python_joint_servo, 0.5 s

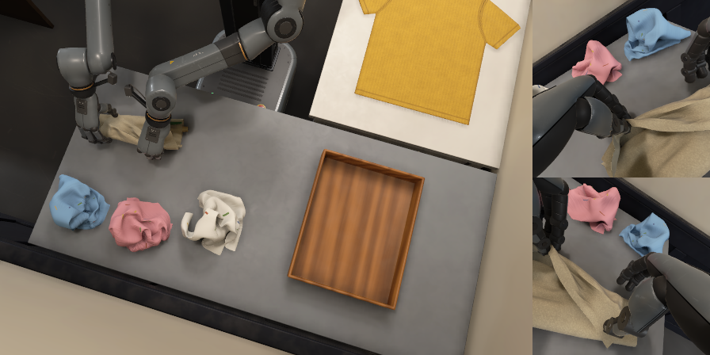R joints 5 24 -24 90 17 -52 29, 555 -213 53, -7 17 -98, 100 1 -7, 60, tips 17 8 124, 27 85 125, 6 85 125, -16 86 121. L joints 30 5 -56 66 0 -55 71, 575 -70 57, -6 -17 -98, -100 -2 6, 0, tips 16 -40 125, 24 -54 126, 6 -52 127, -13 -47 121. Torso joints 820. Base. Camera 783 347 1165, -19 -6 -98, -30 95 0
right.servo_j([0.090, 0.412, -0.410, 1.569, 0.305, -0.901, 0.500])
right.gripper.move(0.060)
right.move_thumb(0.017, 0.008, 0.124)
right.move_index(0.027, 0.085, 0.125)
right.move_middle(0.006, 0.085, 0.125)
right.move_ring(-0.016, 0.086, 0.121)
left.servo_j([0.520, 0.096, -0.977, 1.155, 0.005, -0.953, 1.235])
left.gripper.move(0.000)
left.move_thumb(0.016, -0.040, 0.125)
left.move_index(0.024, -0.054, 0.126)
left.move_middle(0.006, -0.052, 0.127)
left.move_ring(-0.013, -0.047, 0.121)
torso.move(0.820)
base.move(0.000, 0.000, 0.000)

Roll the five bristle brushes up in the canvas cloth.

right.servo_j([0.099, 0.414, -0.408, 1.569, 0.311, -0.909, 0.498])
right.move_middle(0.006, 0.084, 0.125)
left.servo_j([0.526, 0.095, -0.973, 1.151, 0.012, -0.953, 1.229])
left.move_thumb(0.019, -0.061, 0.117)
left.move_index(0.023, -0.042, 0.121)
left.move_middle(0.006, -0.043, 0.122)
left.move_ring(-0.013, -0.048, 0.121)
